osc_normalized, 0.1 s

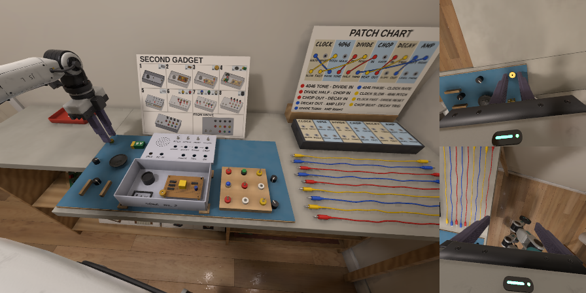R 300 -386 254, 0 0 -100, -94 -33 0, 128. L 479 566 43, 0 0 -100, 97 24 0, 27. Base. Camera 148 24 458, 68 21 -70, 30 -95 0

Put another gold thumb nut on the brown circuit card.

[0.000, 0.000, 0.000, 0.000, 0.000, 0.000, -1.00, -0.002, -0.002, -0.029, 0.000, 0.000, 0.000, 0.58, 0.000, 0.000, 0.000]
